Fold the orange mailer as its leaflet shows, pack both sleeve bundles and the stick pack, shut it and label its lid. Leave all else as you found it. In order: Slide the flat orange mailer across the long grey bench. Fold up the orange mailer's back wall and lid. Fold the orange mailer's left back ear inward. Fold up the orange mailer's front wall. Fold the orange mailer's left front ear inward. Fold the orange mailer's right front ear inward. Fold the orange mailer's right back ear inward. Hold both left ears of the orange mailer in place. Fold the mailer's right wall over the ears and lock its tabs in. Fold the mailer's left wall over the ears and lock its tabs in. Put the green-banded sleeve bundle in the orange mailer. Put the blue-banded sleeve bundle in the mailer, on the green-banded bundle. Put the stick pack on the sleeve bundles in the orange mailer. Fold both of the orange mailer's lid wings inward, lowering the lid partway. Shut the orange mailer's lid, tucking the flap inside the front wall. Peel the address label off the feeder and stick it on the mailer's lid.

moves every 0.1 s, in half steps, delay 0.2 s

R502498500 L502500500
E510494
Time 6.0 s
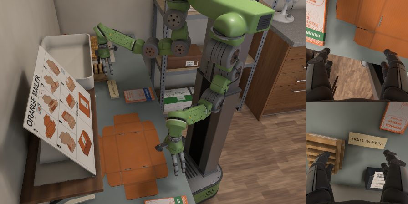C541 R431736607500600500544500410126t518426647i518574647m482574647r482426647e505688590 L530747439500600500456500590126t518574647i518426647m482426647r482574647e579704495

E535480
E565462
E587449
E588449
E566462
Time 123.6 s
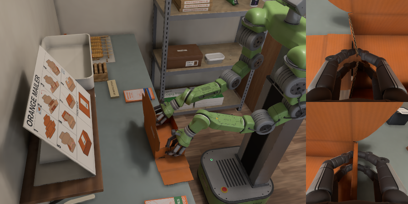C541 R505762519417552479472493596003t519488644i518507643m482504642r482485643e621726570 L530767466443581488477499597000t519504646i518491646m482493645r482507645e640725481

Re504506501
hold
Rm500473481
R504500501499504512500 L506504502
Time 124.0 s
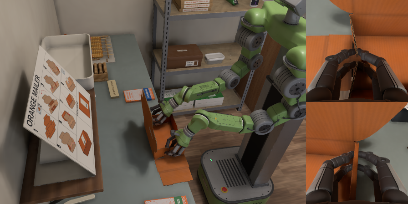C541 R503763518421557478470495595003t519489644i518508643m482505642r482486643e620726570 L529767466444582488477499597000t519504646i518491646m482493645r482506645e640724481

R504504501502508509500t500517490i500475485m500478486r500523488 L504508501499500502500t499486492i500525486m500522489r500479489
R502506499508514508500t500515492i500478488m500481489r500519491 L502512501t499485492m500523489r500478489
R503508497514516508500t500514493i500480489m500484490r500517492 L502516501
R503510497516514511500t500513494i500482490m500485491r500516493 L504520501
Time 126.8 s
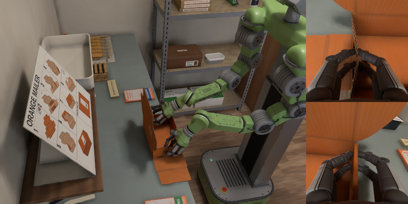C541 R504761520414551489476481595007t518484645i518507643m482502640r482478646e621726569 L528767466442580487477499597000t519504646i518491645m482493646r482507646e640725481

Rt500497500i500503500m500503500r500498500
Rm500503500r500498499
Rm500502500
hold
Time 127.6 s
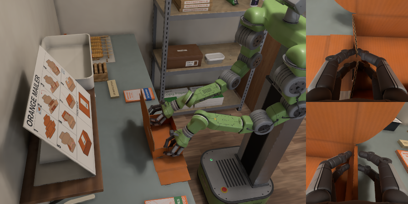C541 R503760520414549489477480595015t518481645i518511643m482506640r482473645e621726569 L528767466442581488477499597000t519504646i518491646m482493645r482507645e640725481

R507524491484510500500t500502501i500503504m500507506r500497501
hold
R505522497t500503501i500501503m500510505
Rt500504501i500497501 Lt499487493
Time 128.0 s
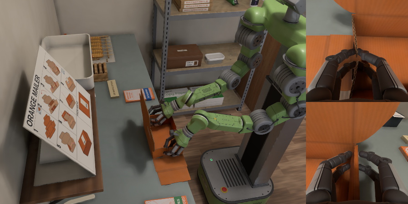C541 R504761519415551486478490597016t518482646i518514646m482511645r482472646e621726570 L528767466442581487477499597000t519504646i518491646m482493645r482506645e640725481

Rt500505500i500495500
Rt500505500i500495500
Rt500506500i500497500
Rt500510496i500486494m500486495r500514497
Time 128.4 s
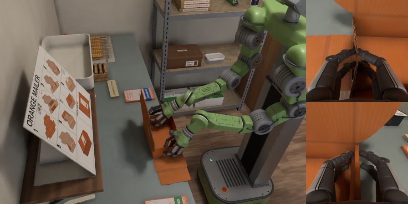C541 R504761519416552486478490597009t518486647i518512647m482517647r482470646e621725569 L528767466442581487477499597000t519504646i518491646m482493645r482506645e640725481

Rt500519490i500473485m500472487r500528491
Rt500526484i500462475m500464479r500537484
Rt500525485m500472482r500528487
Ri500464476
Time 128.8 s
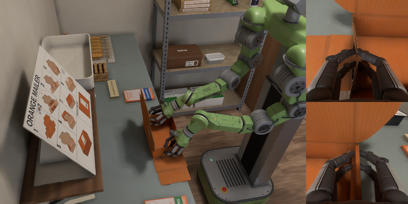C541 R504761519416552486478490597005t519489646i518510647m482508644r482483644e621725569 L528767466442581487477499597000t519504646i518491646m482493645r482506645e640725481

Rt500523486r500520490
hold
hold
R506528502t500520488i500469480m500477486r500517492
R508536502t500519490i500471482m500479488r500514494
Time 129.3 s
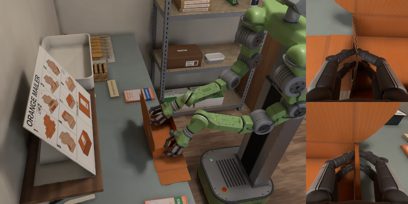C541 R504761519416552487479490597003t519490646i518509646m482507643r482487642e621725569 L528767466442581487477499597000t519504646i518491646m482493645r482506645e640725481

R510544503t500517491i500473484m500481490r500512495
R512552503t500516491i500474485m500482490r500511495
R512560503501506513500t500516492i500475486m500483491r500510496
R513566504m500484491
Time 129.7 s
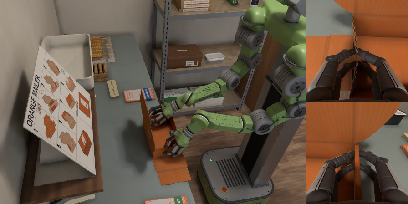C541 R504762519415552487479489597004t518490646i518509646m482507643r482487642e621725569 L528767466442581487477499597000t519504646i518491646m482493645r482506645e640725481

R513568504t500515492i500476486m500485492r500510496
R514568502490504507500i500476487
hold
Ri500477487m500487493r500511496
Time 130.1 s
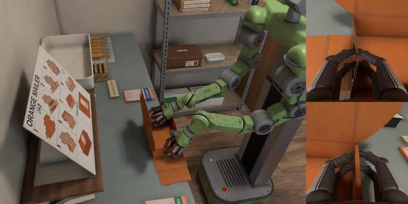C541 R504762519414551490479485597004t518489646i518509646m482505643r482485643e620725569 L528767466442581488477499597000t519504646i518491646m482493645r482506645e640725481

Rt500514493i500479489m500488494r500509497
Rt500513494i500481490m500490495r500507498
Rt500512494i500482491m500492496r500505498
Rt500511495i500483492m500493497r500504499
Rt500510495i500484492m500494497r500503499
Ri500485493
Rt500510496m500495498r500503500
Rt500507497i500489495m500496498r500502500 Lt500487493i499523488m499521490r499478489
Rt500503499i500496499m500499500r500501500
Rt500499500i500501500m500501500r500500499
Rt500499500i500501500m500501500r500499500
Rt500498500i500502500m500502500r500498500
Rt500498500i500502500m500503500r500498500
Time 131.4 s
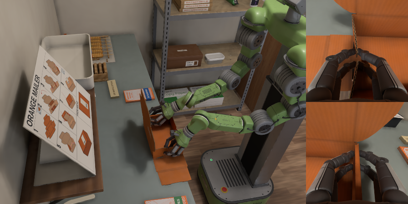C541 R504762519415551490479484596008t519487647i518511647m482507643r482483643e620725568 L528767466442581488477499597000t519505646i518491646m482493645r482506645e640725481

R513564499485504510500t500497500i500503500m500503500r500497500 Li499523488m499521490r499478489
R513564499 Li499523488m499521490r499478489
Rt500497500i500506500m500505502r500497502 Li499523488m499521490r499478489
Rm500507502r500497502 Li499523488m499521490r499478489
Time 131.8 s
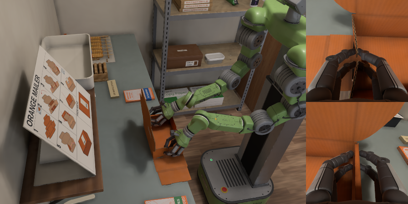C541 R504762520415552491480483596013t519484647i518513647m482509643r482480643e620725568 L528767466442580488477499597000t519505646i518491646m482493645r482506646e640725481

R513562499t500496500i500506500m500509503r500496502 Li499523488m499521490r499478489
R509546498483504510500i500504500m500507502 Li499523488m499521490r499478489
R504528499481504507500t500497500i500504500m500506501r500498501 Li499523488m499521490r499478489
R499508498479504507500t500496500i500504500m500506501r500498501 Li499523488m499521490r499478489
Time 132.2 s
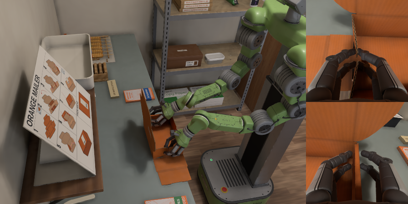C541 R504762520415552491480483596022t519481647i518519647m482517646r482476645e620725568 L528767466442580488477499597000t519505646i518491646m482493645r482506646e640725481

R496490499r500499501 Li499523488m499521490r499478489
R495484503m500503500r500501500 Li499523488m499521490r499478489
Rr500502500 Li499523488m499521490r499478489
Ri500501500 Li499523488m499521490r499478489
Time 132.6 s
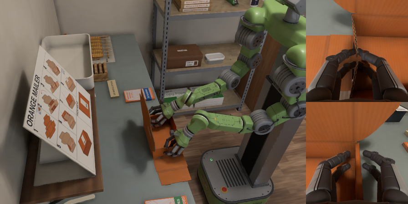C541 R504761519416553487480493598031t519476647i518523647m482523647r482474647e621726569 L528767466443581488477499597000t519505646i518491646m482493645r482506645e640725481

R499498502499500504500 Li499523488m499521490r499478489
Li499523488m499521490r499478489
Li499523488m499521490r499478489
R502496501499500498500t500498500i500502500m500502500r500498500 Lt500483491i499527485m499525487r499474486
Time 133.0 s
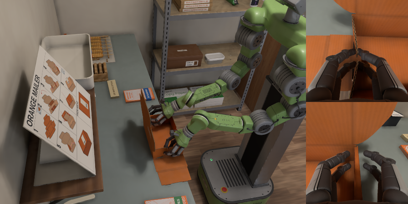C541 R504760519414549487481492598032t519476647i518524647m482524646r482476646e622726570 L528767466443581488477499597000t519505646i518491646m482493645r482506645e640725481

R512470503499502481500 Lt500477486i499534477m499533479r499467478
R525440507498502464500t500497500i500503500m500503500r500497500 Lt500477485i499535475m499534478r499465476
R539420509502500455500t500497500i500503500m500503500r500497500 Lt500476485i499535476m499534478r499465477
R546426505507498452500m500503500 Li499535476m499534478r499466477
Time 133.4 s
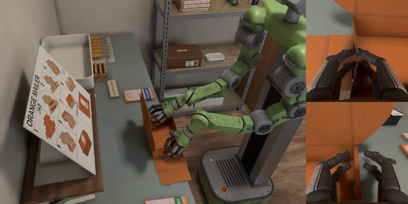C541 R505756520418555488482494598035t519474647i518525647m482525646r482475646e621722569 L528767466443581488477499597000t519505646i518492646m482493645r482506645e640725481

R542452476509498459500t500496500i500504500m500504500r500496500
R533484449507500469500t500498500i500503500r500497500
R524502434505500474500t500496500i500505500m500505500r500495500
R519508439504500478500t500498500i500502500m500502500r500497500
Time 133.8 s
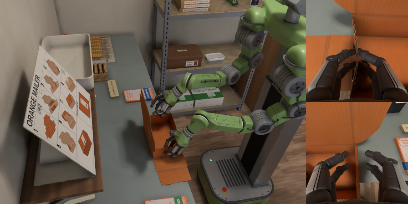C541 R514745518437577490480496598043t519471647i518529647m482529647r482471646e615713565 L528767466442581487477499597000t520504646i518492645m482493645r482506645e640725481

R511510453504500485500t500495500i500505500m500505500r500495500
R503516468502500492500t500498500i500502500m500502500r500498500
R496522478t500494500i500506500m500506500r500494500
R490532485t500498500i500503500m500503500r500498500
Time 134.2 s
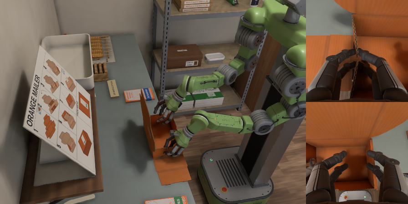C541 R517747507447585493480496598051t519467647i518533647m482533647r482467646e609709558 L528767466442581488477499597000t520504646i518492645m482493645r482506645e640725481

R485542486t500494500i500506500m500506500r500494500
R480552484t500498500i500502500m500502500r500498500
R477560485t500494500i500506500m500506500r500493500
R477564487r500495500 Lt500482489i499528483m499527485r499473484
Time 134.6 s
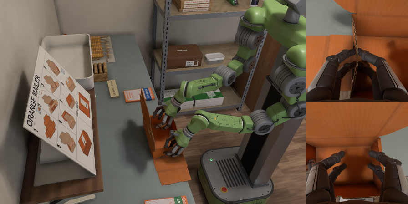C541 R515754503448585493480496598060t519462647i518538647m482538647r482463646e606710555 L528767466442581488477499597000t520504646i518492645m482493645r482506645e640725481

R486552492 Lt500494497i500510496m500510496r500490496
R494538498 L502514501501500498500t500501500i500499500m500500501r500500501
R500528500 L501514496503500480500t500501500m500499500r500501500
R499522502 L500512492509500461500t500499500
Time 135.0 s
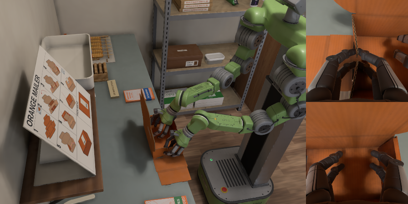C541 R511766500448585493480496598069t519457647i518542647m482542647r482458646e604713553 L528767466442581488477499597000t520506646i518492646m482493645r482506645e640725481

R499520502501500498500 L499510487509500451500t500500499
R501520504 L502502486510500449500t500502500i500498500m500498500r500501500
Rr500498502 L501476488507500460500t499511499i500491500m500490500r500508500
L500444492507500475500t499507500i500494501m500494501r500505501
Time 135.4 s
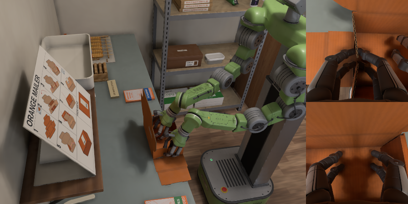C541 R511767500448585491479498598069t519457647i518542647m482542646r482459645e604713554 L528768465465593492477500597001t520507646i518490646m482491645r482509646e623717478

Rr500497503 L505416491514500495500t499508500i500492501m500491501r500509501
Rr500496503 L513412485523500508500t500506501i500494501m500494501r500507501
Rr500495503 L520436472534500518500i500497500m500496500
L526468459542498522500m500498500
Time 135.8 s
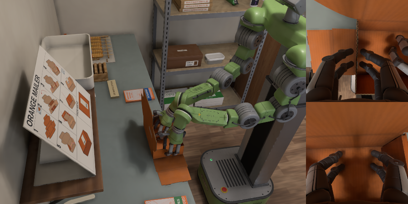C541 R511767500448585490479499598069t519457647i518542647m482543646r482459646e604713554 L529756463477597500477495597018t519516646i518482647m482483646r482516646e619708475

Rr500495502 L531496446548498522500
Rr500494502 L537510440550496520500
L543520433550496520500
Rr500493502 L549526428550494520500t499500500
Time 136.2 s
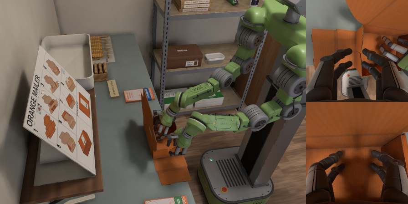C541 R511767500448585490479499598069t519457647i518542647m482543646r482459646e604713554 L535750455464589528479463591024t519520647i518480647m482480646r482520647e627710468

Rr500492502 L555530428550494520500
L561534430550490522500t500499500r500499500
Rr500492502 L571542437547488524500i500501500m500501500
Rr500491501 L578552449542484522500
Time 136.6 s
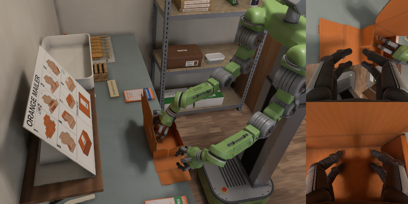C541 R511767500448585490479499598069t519457647i518542647m482543646r482459647e604713554 L545755441450568554484431571024t518520647i518480647m482480646r482520647e632713459

L581566471532484519500
R501520504r500490501 L578572495521484514500
L550550506510490507500
Rr500489502 L519520505501496502500
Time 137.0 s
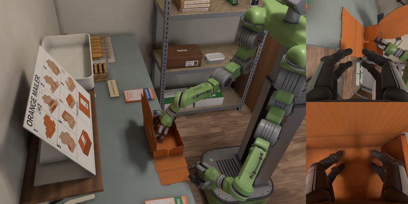C541 R511767500448585490479499598069t519457647i518542647m482543646r482459646e604713554 L561766432435543563489413548022t519519647i518481647m482481646r482519647e640719457

L499502502
Rr500489502
L498504501t500499500r500499500
Rr500488501 L501524502500496500500i500501500m500501500
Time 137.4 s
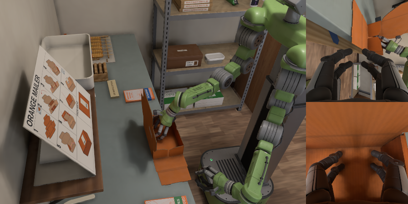C541 R511767500448585490479499598069t519457647i518542647m482543646r482459647e604713554 L565770433432540562490412546022t519519647i518481647m482481646r482519647e642720458

L505548505500494500500
L504562507
Rr500487501 L495560505500498500500
L477548500499496502500
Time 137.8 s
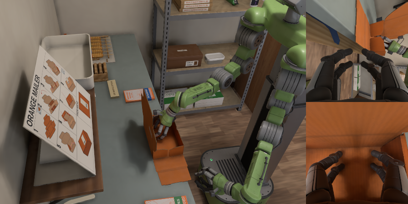C541 R511767500448585490479499598069t519457647i518542647m482543646r482458647e604713554 L566776434431540560489412546020t519518647i518482647m482482646r482518647e642723459

L464530494
Rr500487501 L466492495498496501500
L477456500
Rr500487501 L490436506501500498500
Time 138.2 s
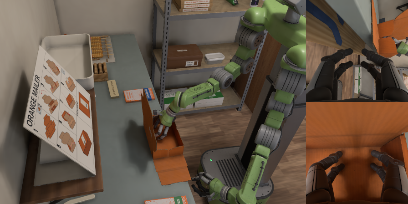C541 R511767500448585490479499598069t519457647i518542647m482543646r482458647e604713554 L561784433429539559489412545020t519518647i518482647m482482646r482518647e639725456

Rr500486501 L495430505501506496500e503484511
L495432509502510494500
L494432513502514494500
Rr500487500 L492434523502516494500
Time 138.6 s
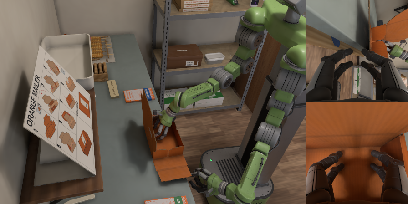C541 R511767500448585490479499598069t519457647i518542647m482543646r482457647e604713554 L559772434431540560488412546019t519517647i518482647m482482646r482518647e640721459

L491438531502516492500
L489442540504514493500t500502500
L487448546504514493500
L486456552502514494500
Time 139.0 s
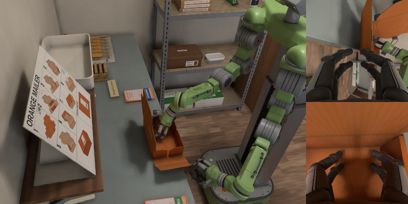C541 R511767500448585490479499598069t519457647i518542647m482543646r482457646e604713554 L558759439439543567488412546019t519517646i518482647m482482646r482518647e639716460

L485464556502514494500t499503501
Rr500488501 L483472562502512494500
L482480564503508497500e502500523
Re501498496 L484488566503508497500e505512526
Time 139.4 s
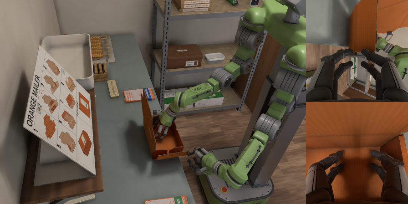C541 R511767500448585490479499598069t519457647i518542647m482543646r482456646e604713554 L555750450448545572489412546020t518518646i518482647m482482646r482518647e638712463

L486494556t500502500i500499500m500499500e504514522
L500510506500500500500e503510505
Rr500489501 L514528450499494504500t501502500r500501500
L521542419498490506500
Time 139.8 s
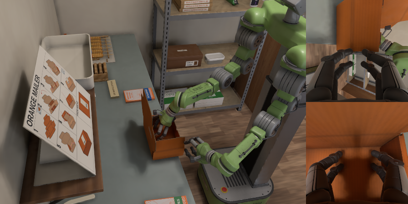C541 R511767500448585490479499598069t519457647i518542647m482543646r482456646e604713554 L552748462452545575489412546021t518519646i518482647m482482646r482518647e638714467

L516550413498488506500
L509556415498486506500
Rr500489501 L499556421498484508500t500500501
L468540435496484507500t500499500
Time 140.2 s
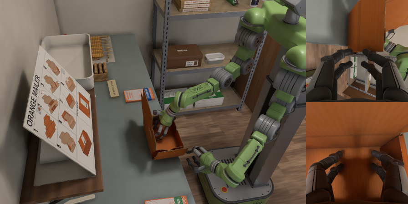C541 R511767500448585490479499598069t519457647i518542647m482543646r482456647e604713554 L556757446445543571489412545023t519520646i518481647m482481646r482519647e637717460

L437520449496484507500
L413506463496486505500
L411504475496490505500
Rr500489501 L437500487497494503500
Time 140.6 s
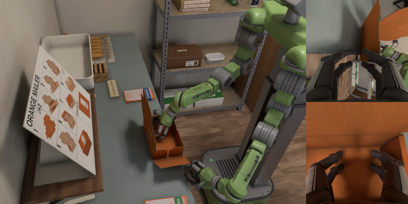C541 R511767500448585490479499598069t519457647i518542647m482543646r482457647e604713554 L547763434436541565489411545022t519520647i518481647m482481646r482519647e631719452

hold
hold
Rr500489501
L496498501t500501500i500498500m500498500r500502500
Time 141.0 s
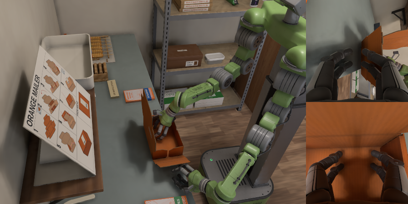C541 R511767500448585490479499598069t519457647i518542647m482543646r482457647e604713554 L537764431433541563489412546022t519519647i518481647m482481646r482519647e627718449

L473490499
L451482499t500503500i500497500m500497500r500503500
L440474506t500503500i500497500m500497500r500503500
L447468519
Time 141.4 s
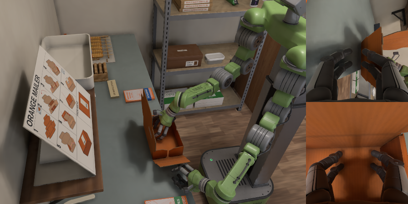C541 R511767500448585490479499598069t519457647i518542647m482543646r482457647e604713554 L534762431433540562489412546025t519520647i518480647m482480646r482521647e624716447

L462460533500500500500i500498500
L478456544t500502500i500498500m500498500r500502500
L487460554t500501500
L488468559t500502500i500498500m500498500r500504500
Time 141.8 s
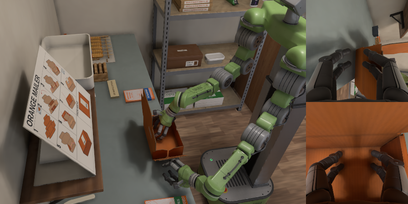C541 R511767500448585490479499598069t519457647i518542647m482543646r482457647e604713554 L524756435433541562489412546030t519523647i518477647m482477646r482522647e621714450

L487478563r500504500
L486486565498502499500t500502500i500498500m500497500r500505500
L486492567490502497500t500502500i500498500r500506500
L485494562480500497500t500503500i500497500m500497500r500506500
